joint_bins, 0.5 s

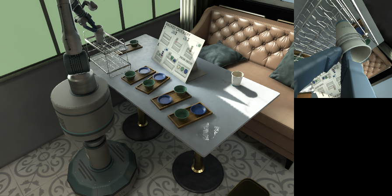R joints -63 15 111 -39 52 151, 369 393 1019, 50 -11 -86, 79 46 40, 6. Torso joints 120. Base. Camera -389 -1217 1717, 46 64 -62, 78 -63 -7

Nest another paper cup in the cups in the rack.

128 132 129 126 125 131 58 128 128 128 128
